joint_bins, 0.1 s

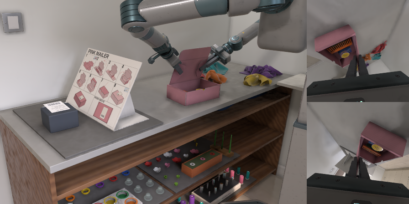R joints 65 68 -107 118 -50 0 -97, 518 -202 991, 43 75 -49, -89 26 -38, 8. L joints 79 30 -110 102 -82 21 -60, 563 -56 993, 3 -75 -67, 88 -29 37, 9. Torso joints 874. Base. Camera -246 1227 1381, 57 -74 -35, -79 -61 2

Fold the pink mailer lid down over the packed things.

123 128 128 131 122 119 122 0 118 133 138 133 98 130 144 9 127 128 128 128
